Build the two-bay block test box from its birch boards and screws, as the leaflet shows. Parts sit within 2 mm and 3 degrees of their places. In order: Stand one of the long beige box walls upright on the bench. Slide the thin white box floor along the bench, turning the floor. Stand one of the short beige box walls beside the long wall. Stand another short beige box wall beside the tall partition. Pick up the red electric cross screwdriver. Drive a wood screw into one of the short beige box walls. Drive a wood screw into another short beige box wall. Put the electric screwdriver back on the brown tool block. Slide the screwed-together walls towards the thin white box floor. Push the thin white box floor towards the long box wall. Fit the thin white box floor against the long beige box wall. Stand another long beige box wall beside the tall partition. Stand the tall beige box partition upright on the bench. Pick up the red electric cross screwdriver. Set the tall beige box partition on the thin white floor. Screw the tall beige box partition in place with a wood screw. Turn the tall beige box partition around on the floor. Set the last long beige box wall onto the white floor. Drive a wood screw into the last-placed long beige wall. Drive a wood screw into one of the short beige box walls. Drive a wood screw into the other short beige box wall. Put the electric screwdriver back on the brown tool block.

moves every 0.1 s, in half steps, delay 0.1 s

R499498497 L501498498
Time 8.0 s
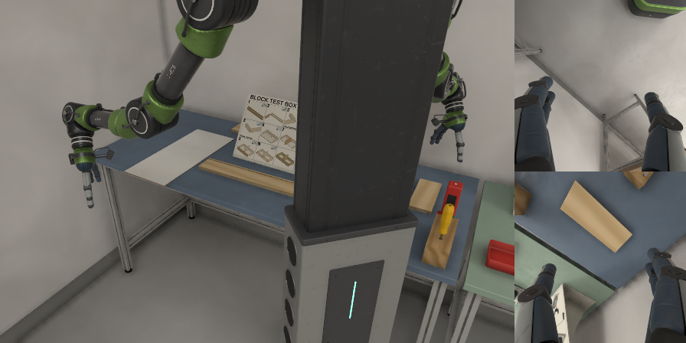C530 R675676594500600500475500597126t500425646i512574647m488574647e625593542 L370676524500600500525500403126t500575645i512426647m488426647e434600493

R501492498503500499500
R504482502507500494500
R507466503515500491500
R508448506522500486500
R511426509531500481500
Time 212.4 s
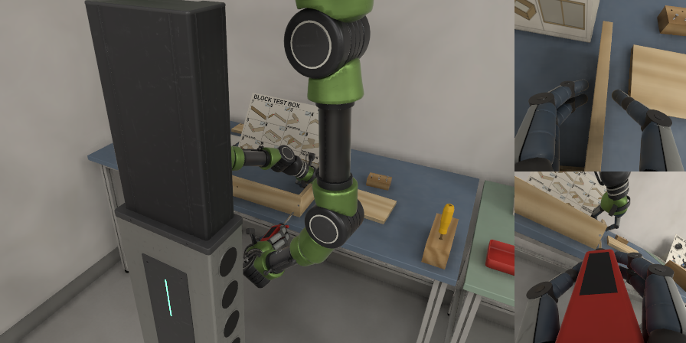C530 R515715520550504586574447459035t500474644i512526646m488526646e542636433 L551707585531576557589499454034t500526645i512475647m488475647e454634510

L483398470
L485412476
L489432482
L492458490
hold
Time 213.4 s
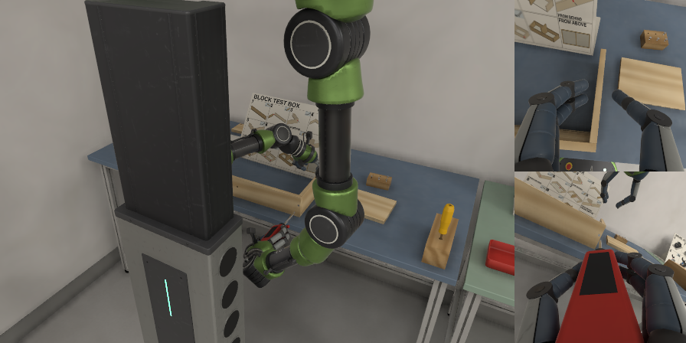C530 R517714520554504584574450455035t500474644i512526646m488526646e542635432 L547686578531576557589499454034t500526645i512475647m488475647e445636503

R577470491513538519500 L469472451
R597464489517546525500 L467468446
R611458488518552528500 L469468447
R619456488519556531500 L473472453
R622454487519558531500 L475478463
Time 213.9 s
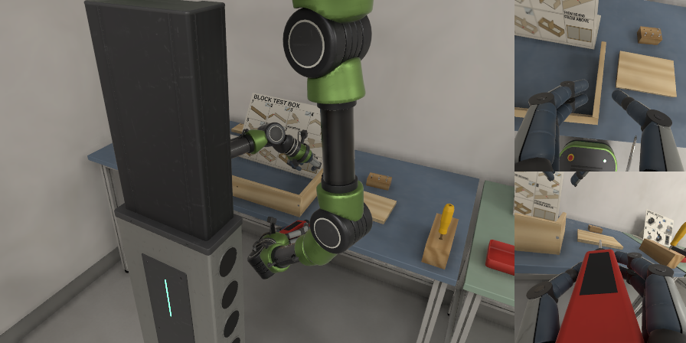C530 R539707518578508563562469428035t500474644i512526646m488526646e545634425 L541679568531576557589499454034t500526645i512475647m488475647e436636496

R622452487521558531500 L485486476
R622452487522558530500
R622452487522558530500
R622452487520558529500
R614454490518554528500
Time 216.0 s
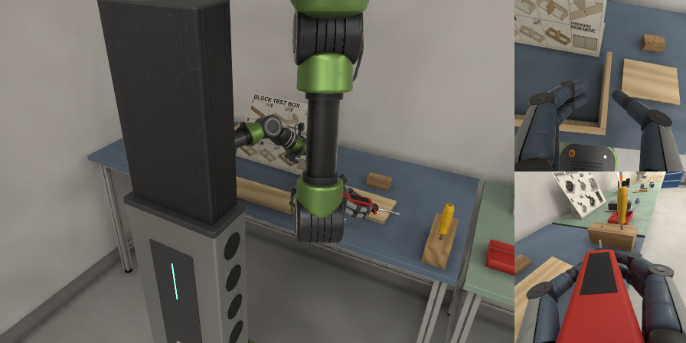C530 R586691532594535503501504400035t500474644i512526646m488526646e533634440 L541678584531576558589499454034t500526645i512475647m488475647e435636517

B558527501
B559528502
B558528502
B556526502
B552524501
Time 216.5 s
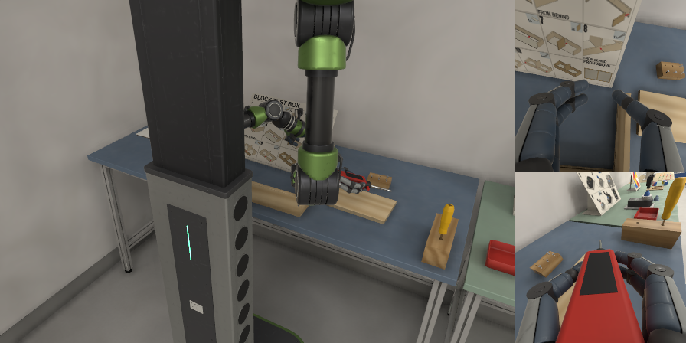C530 R588692568594535503502504400035t500474644i512526646m488526646e536634475 L543678619530576558589499455034t500526645i512475647m488475647e438636551

B546522501
B538518501
B530514501
B520509501
L499496493 B510505501
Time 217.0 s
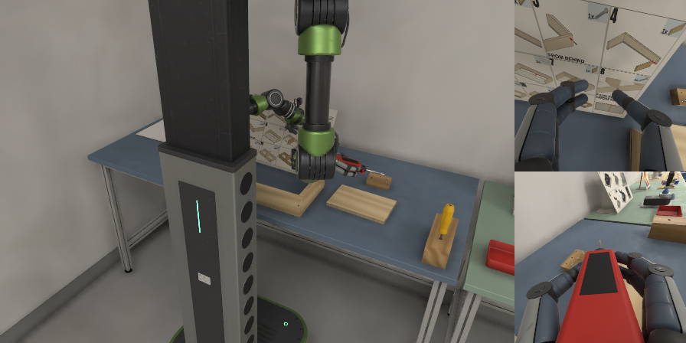C530 R590692592594535503502504400035t500474644i512526646m488526646e538633495 L544678643530576558589499455034t500526645i512475647m488475647e439636572

hold
hold
hold
hold
hold
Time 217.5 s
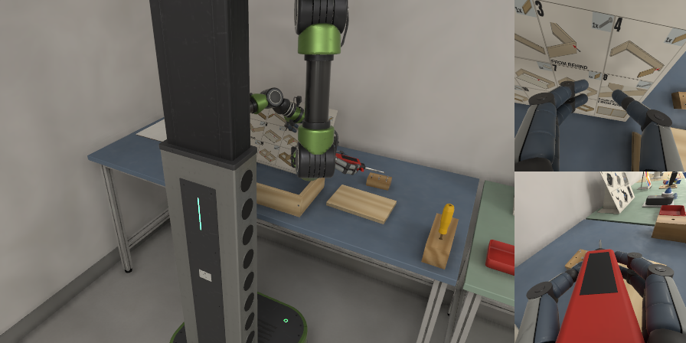C530 R590691592594535504502504400035t500474644i512526646m488526646e538634497 L544678644530576558589499455034t500526645i512475647m488475647e439636572

hold
hold
hold
hold
hold
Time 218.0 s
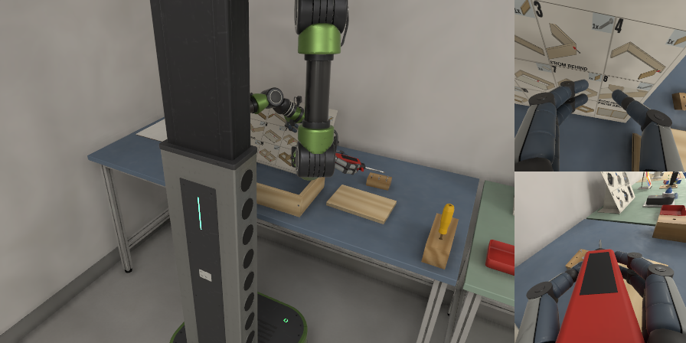C530 R590691593594535503502504400035t500474644i512526646m488526646e538634497 L544678644530576558590499455034t500526645i512475647m488475647e439636572

hold
hold
R507484490505508504500
R517470477512516508500
R533456460520528514500
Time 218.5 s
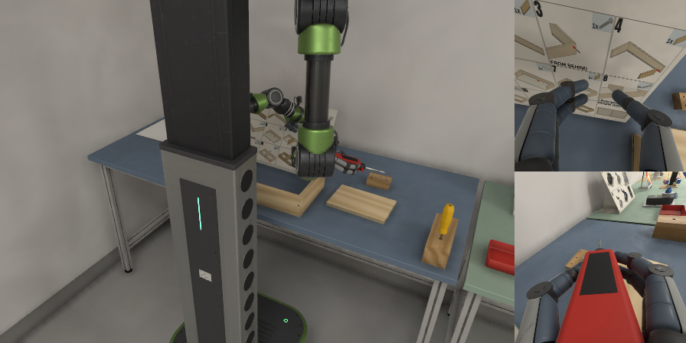C530 R591690592593536502500506400035t500474644i512526646m488526646e538633496 L544678645530576558589499455034t500526645i512475647m488475647e439636573

R547450444529538518500
R562448431536550523500
R570448422541558525500
R576452418543562526500
R578456414545564527500
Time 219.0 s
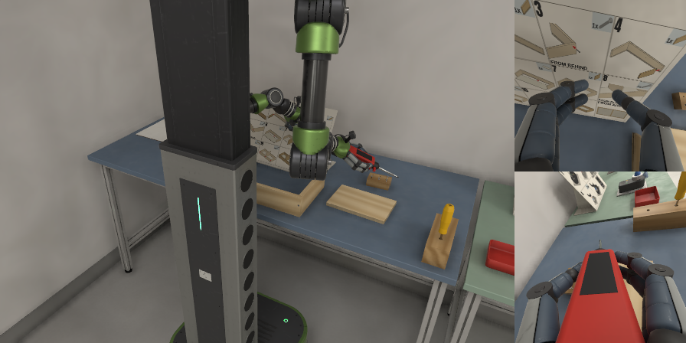C530 R603681579584552483465526410035t500474644i512526646m488526646e531632492 L544678644530576558589499455034t500526645i512475647m488475647e439636572

R579460413545564527500
R579462413547564528500
R581466413547564528500
R581468412545564527500
R581470412545564527500
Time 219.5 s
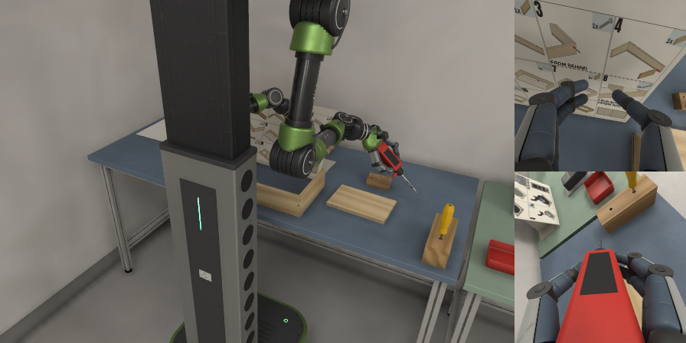C530 R620674560558576471423538449035t500474644i512526646m488526646e522633500 L544678644530576558589499455034t500526645i512475647m488475647e439636573

R582472410545564527500
R582474410545564527500
R582476410545564527500
R583482408545564527500
R580488409544562529500
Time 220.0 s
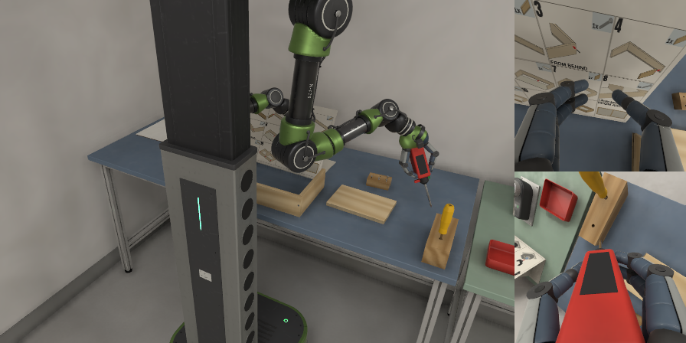C530 R637670541527594480404528503035t500474644i512526646m488526646e531636517 L544678644530576558589499455034t500526645i512475647m488475647e439636572

R576496414541558525500
R566504422538552524500
R552510438529542518500
R536512455520530514500 L496498498
R519508473512518508500
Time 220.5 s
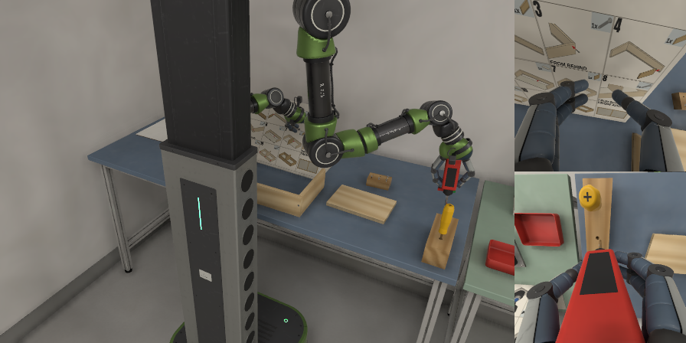C530 R652671525505600502411504545035t500474644i512526646m488526646e551636521 L544678644530576558589499455034t500526645i512475647m488475647e439636572

hold
hold
hold
hold
R498496499
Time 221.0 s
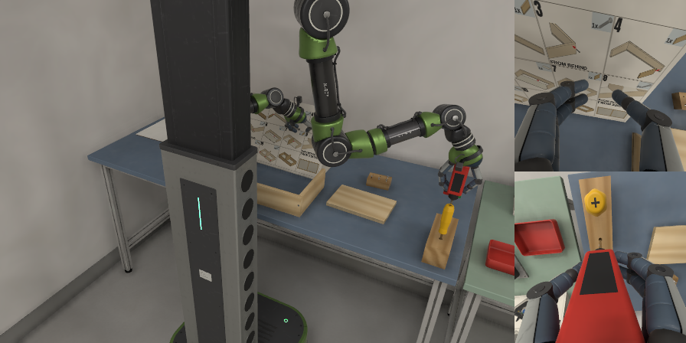C530 R653672523502600505413500550035t500474644i512526646m488526646e553635521 L544678644530576558589499455034t500526645i512475647m488475647e439636572

R498498499i500466486m500467487
R499500502
R499504502
R498508504
R497510501498500499500
R497512501
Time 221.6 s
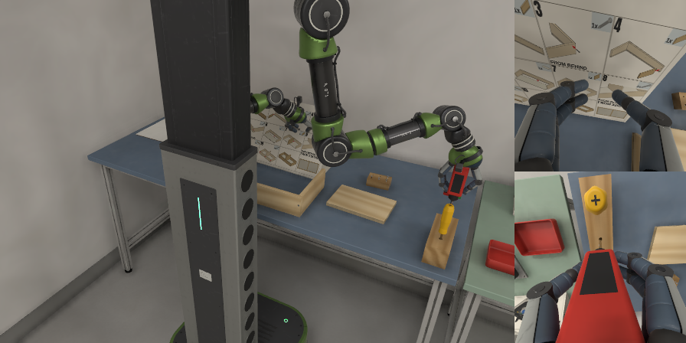C530 R654674523503600505413500550035t500474644i512526646m488526646e553635521 L544678644530576558589499455034t500526645i512475647m488475647e439636572

R497510501
R497510501
R497508501
R498508499
R496506498
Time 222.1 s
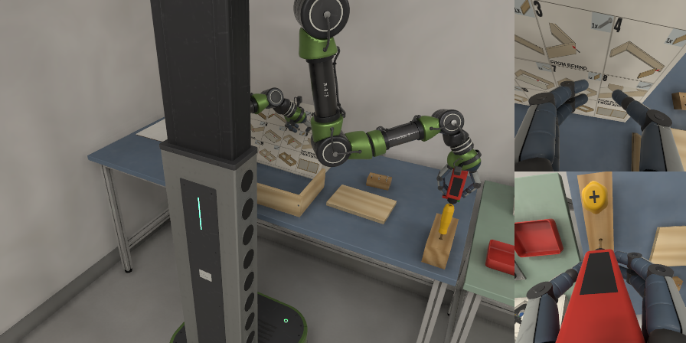C530 R654677524503600504413500550035t500474644i512526646m488526646e552635521 L544678644530576558589499455034t500526645i512475647m488475647e439636572

hold
R496500498
R498498499
hold
hold
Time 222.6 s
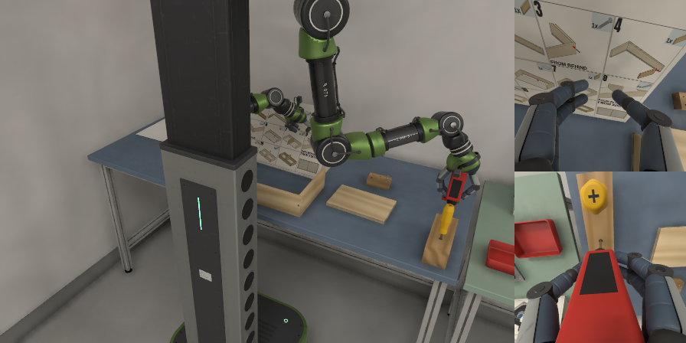C530 R654678524503600505413500550035t500474644i512526646m488526646e552635521 L544678644530576558589499455034t500526645i512475647m488475647e439636572

R498504499
R498514499
R498526499
R496534498
R496540498
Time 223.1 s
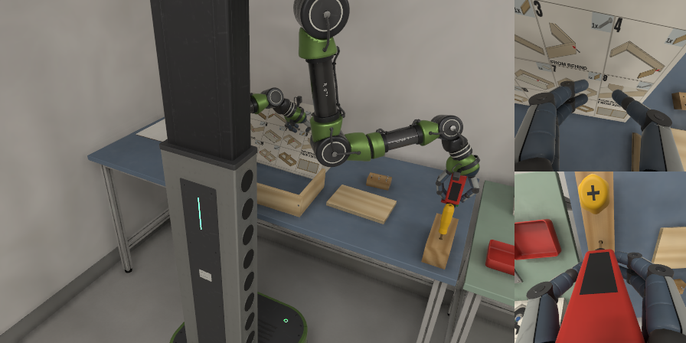C530 R654683524502600505413500550035t500474644i512526646m488526646e552635521 L544678644530576558589499455034t500526645i512475647m488475647e439636572

R496544498
R498540499
R498532499
R498520499499498497500
R498512499
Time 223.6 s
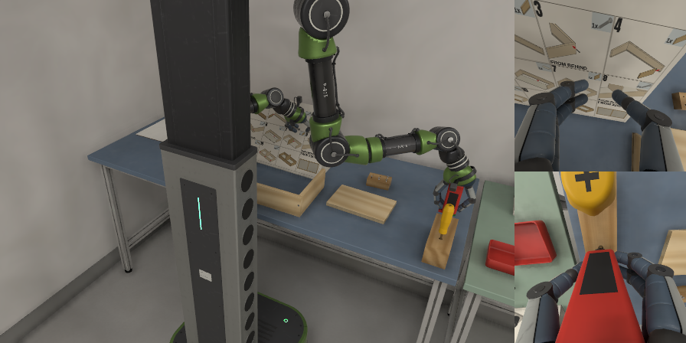C530 R654691524502600505413500550035t500474644i512526646m488526646e551636521 L544678644530576558589499455034t500526645i512475647m488475647e439636572

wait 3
R496498498t500531486i500473490m500474491
Rt500511497i500490498m500491498
Rt500499500i500501500m500501500
Rt500498500i500502500m500502500
Rt500498500i500503500m500503500
Rt500497500i500503500m500503500
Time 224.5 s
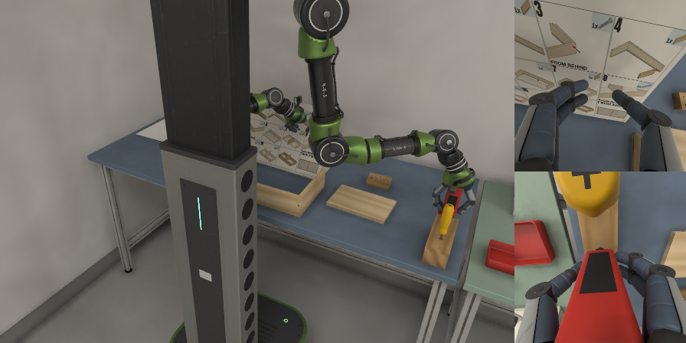C530 R654692524503600504413501549041t500471644i512529646m488529646e551636521 L544678644530576558589499455034t500526645i512475647m488475647e439636572

Rt500492500i500507500m500507500
Rt500493501m500506500
hold
hold
R498496499
R498480499
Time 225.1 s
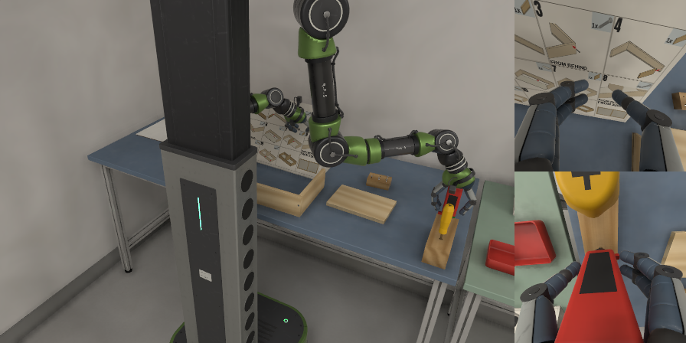C530 R654692524503600504413501549055t500464645i512536646m488536646e551636521 L544678644530576558589499455034t500526645i512475647m488475647e439636572

R498458499
R498428499
R498404499
R498388499
R498388499
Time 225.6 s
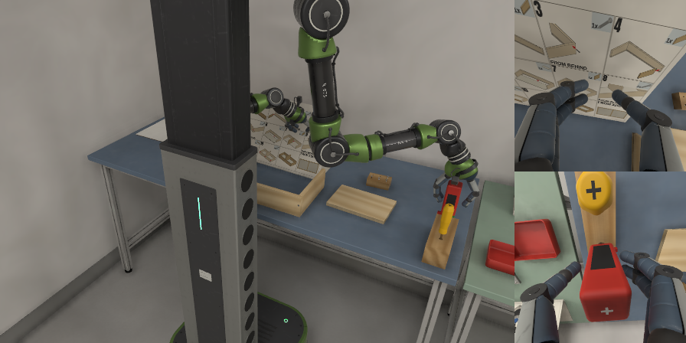C530 R654680524504600504413501549056t500463645i512536646m488536646e552635521 L544678644530576558589499455034t500526645i512475647m488475647e439636572

R498404499
R498426499
R496454500
hold
hold
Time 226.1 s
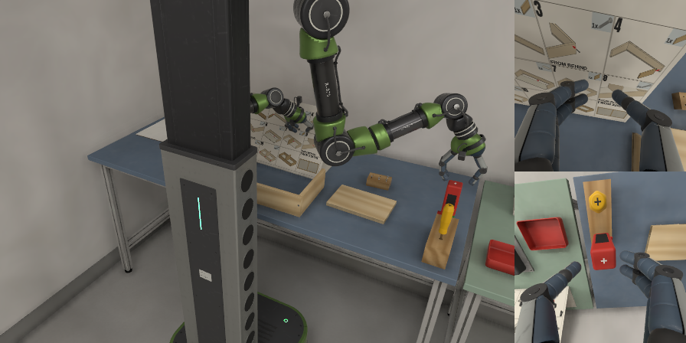C530 R654663524503600504413501549056t500463645i512536646m488536646e555635522 L544678644530576558589499455034t500526645i512475647m488475647e439636572

R498498499
hold
hold
R495494515507504499500t500505500i500492500m500492500 L491488511509504504500t500501501i500499500m500499500
R492488538516510498500i500490500m500490500 L480478526519508511500
R486486566527516499500t500505500i500496500m500495500 L467466544533516519500t500501500
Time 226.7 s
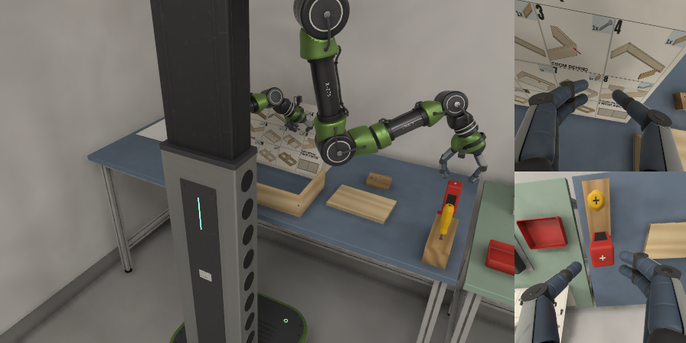C530 R654662526504600508414499551047t500467645i512530646m488530646e555635522 L543676646529574561589503454035t500527646i512474647m488474647e439636572

R481486590536520499500t500505500i500496500m500496500 L456460559543522526500
R474490611545526498500t500505500 L448458571552528535500
R469492627551532499500m500497499 L442460575559532540500
R462494632554536502500t500513496i500490498m500489497 L440464574561536545500
R458494632557538506500t500504499i500497500m500497500 L439468567559538549500
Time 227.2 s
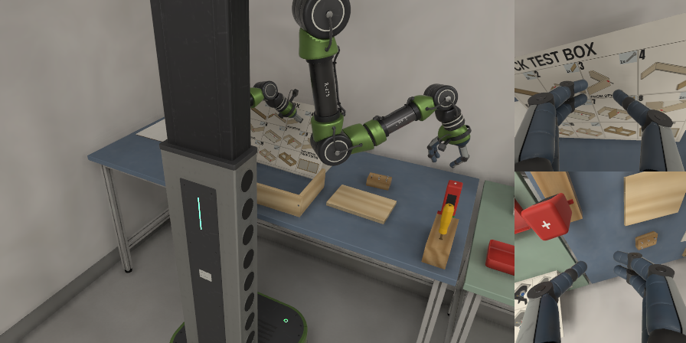C530 R649660551509592538426481564032t500475644i512525646m488524645e551635523 L532668661528554579572543445036t500527645i512474647m488474647e438636571

R452492630559542509500t500498501i500501501m500502501 L441474559556540551500
R450492626560546514500 L442480551552542554500
R446490620558548517500 L443486544547544556500
R442492614557550524500 L443492538544546559500
R438494604556552527500t500499500 L445498530539546559500
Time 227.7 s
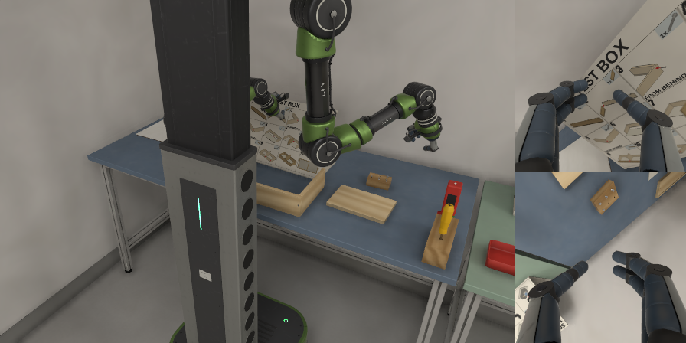C530 R638658579520570568454445570035t500474645i512525647m488525646e543636522 L520663673538535586528584454036t500527645i512474647m488474647e437636569

R437496592552554530500 L444506523536548562500
R433498580548554535500 L441514515530548564500
R432502568544556538500 L434520510526550564500
R429508556540556542500 L431528502519550565500
R427512546537556545500 L425534497514552566500
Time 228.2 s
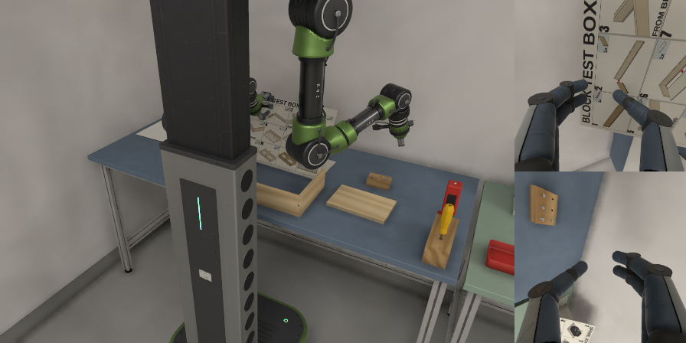C530 R624658597536551578499417555036t500473645i512525647m488526646e534636518 L508666676552538576471592475036t500527645i512474647m488474647e436636566

R425518534531556549500 L420540488507552567500
R423526525527558552500 L413544483503552567500
R420534512522558554500 L407548473496552566500
R415538503517558554500 L399550466492552567500
R408544494510558555500 L392550458486552566500
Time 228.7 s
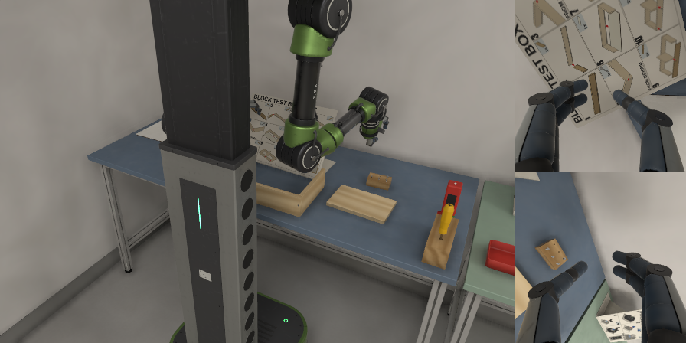C530 R608664602549553569550418528036t500473645i512525647m488526646e528635510 L489677672554564555425566498036t500527645i512474647m488474647e437636563

R404546485505558557500 L387548454479552565500
R398550474500558559500 L383544447475550561500
R392554467495558559500 L382540440471548559500
R389554459491556559500 L380536435466546555500
R385554453485556557500 L380530431463544553500
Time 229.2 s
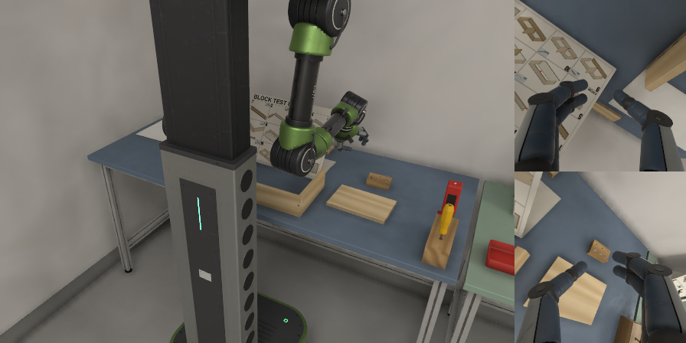C530 R586676597548575546585448497036t500473645i512525647m488526646e524633501 L463687660533592523407528522036t500527645i512474647m488474647e438635560

R385550444482554555500 L380524426458540549500
R384548441478550554500 L383518423455538546500
R385544435474548552500 L393518426456534539500
R385544433472546549500 L404518430458530534500
R394542434470542543500 L423518441464524526500
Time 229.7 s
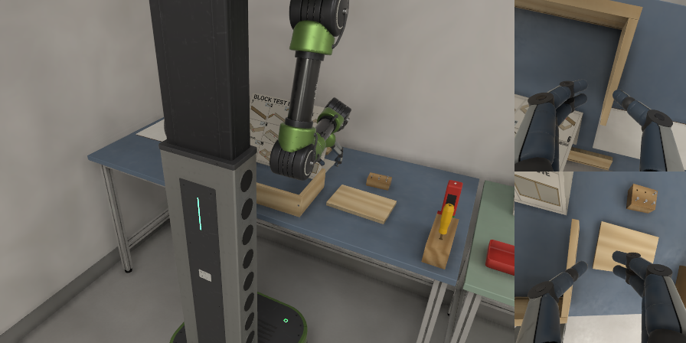C530 R560687583526595517593480468036t500473645i512525647m488526646e524631491 L438692643504599486410509543036t500527645i512474647m488474647e439635558

R406540440472536538500 L444516455473518521500
R427534452477528531500 L468512473483510512500
R447528463483520523500
R469518477490512513500
hold
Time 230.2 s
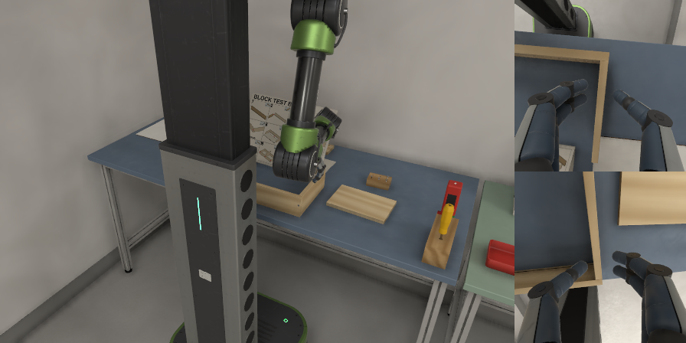C530 R544694573507600497587493451036t500473645i512525647m488526646e525629486 L430695637493596474413507549036t500527645i512474647m488474647e440635557

R495502496
hold
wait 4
R503500499 L500500500
hold
hold
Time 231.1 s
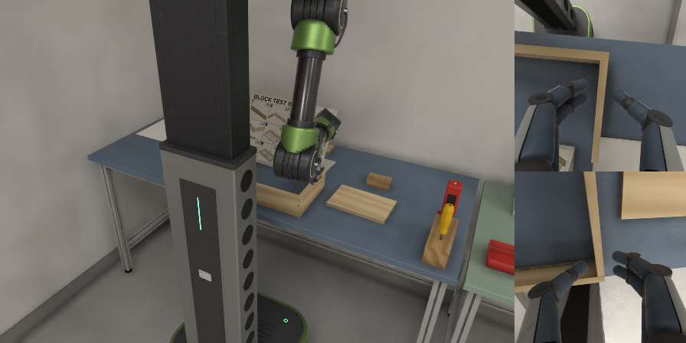C530 R544694573506600497587493451036t500473645i512525647m488526646e525629486 L430695637493596474413507549036t500527645i512474647m488474647e440635557

hold
R498518499 L501516498
R498536499 L501534498
R498554499 L501552498500502500500
R498564499 L500562500
R498564499 L500562500
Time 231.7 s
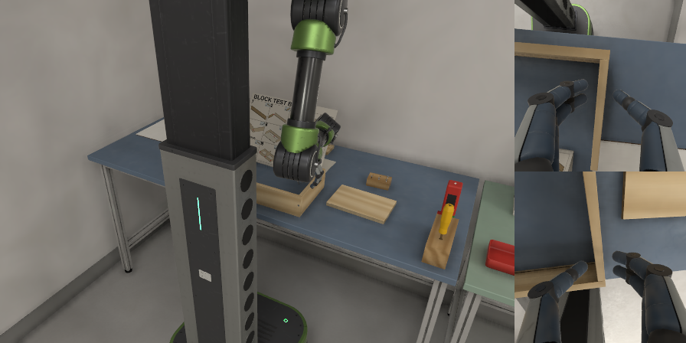C530 R544701573506600496587493451036t500473645i512525647m488526646e525630487 L431701637493596474413507549036t500527645i512474647m488474647e440635558

R498558499 L500558500
R500544500 L498544499
R501532498 L498532499
R501518498
L501508498
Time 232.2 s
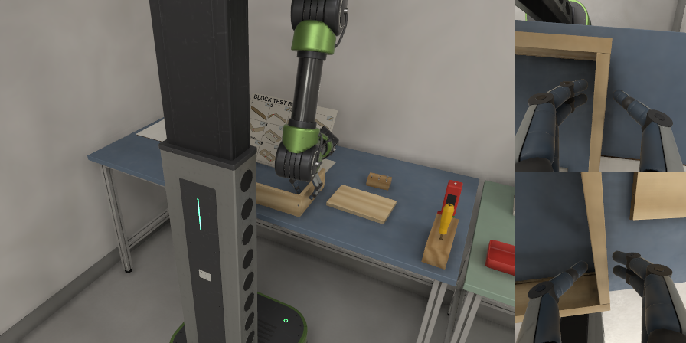C530 R544711573506600496587493451036t500473645i512525647m488526646e526630489 L430711637493596474413507549036t500527645i512474647m488474647e440635560

L501502498
Rt500504500i500496500m500496500 Lt500496500i500504500m500504500
Rt500505500i500495500 Li500505500m500505500
Ri500495500m500496500 Lt500496500i500505500m500505500
Rt500505500i500495500m500496500 Lt500496500i500505500m500505500
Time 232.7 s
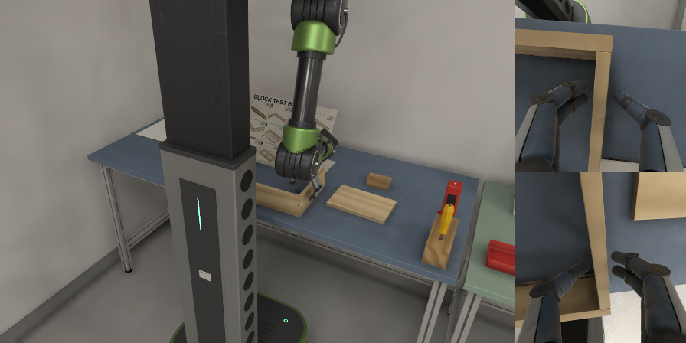C530 R544712573506600497587493451029t500477645i512522647m488523646e526630489 L431712637493596474413507549029t500524645i512478647m488478647e440635560

Rt500505500i500495500m500496500 Lt500496500i500505500m500505500
Rt500505500i500495500m500496500 Lt500496500i500505500m500505500
Rt500505500i500495500m500496500 Lt500496500i500505500m500505500
Rt500505500i500495500m500496500 Lt500496500i500505500m500505500
Rt500505500i500495500m500496500 Lt500496500i500505500m500505500
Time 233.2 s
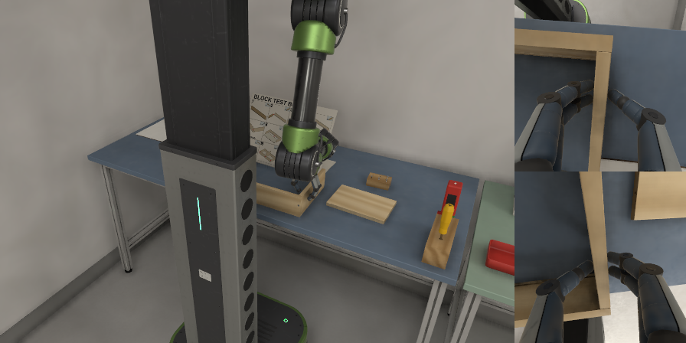C530 R544712573506600497587493451015t500484645i512515647m488517646e526630489 L431712637493596474413507549016t500518645i512485647m488485647e440635560

Rt500499500i500499500m500496500 Lt500496500i500505500m500505500
Rm500496500 Lt500499500i500501500m500501500
Rt500508497i500493497m500496498 Lt500485493i500513494m500512494
R498500499t500525488i500480491m500484492 Lt500471483i500524488m500524488
Rt500536477i500470484m500473485 Lt500462473i500532481m500531482
Rt500538473i500467481m500469483
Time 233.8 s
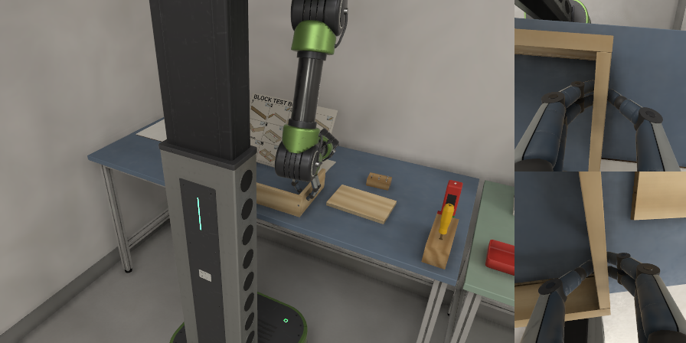C530 R544712573506600497587493451009t500487645i512513646m488513646e526630489 L431712637493596474413507549009t500514644i512488646m488489646e440635560

Rt500537474 Lt500464475m500531482
Rt500536475
Lt500465476
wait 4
L500494500
R499496497
hold
hold
